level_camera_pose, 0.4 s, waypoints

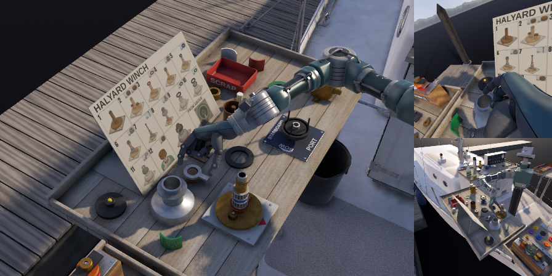R -18 927 823, -35 57 -74, -91 -1 42, 47, tips 15 4 124, 15 89 125, 6 44 74, -10 40 63, -22 40 58. Base. Camera 1094, 1 71 71, 100 -1 0
R496732456465557426409499542047t500500500i500500500m500500500r500500500l500500500 B500500500

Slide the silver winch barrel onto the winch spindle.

R481743456457557430415499552047r500500503l500500501
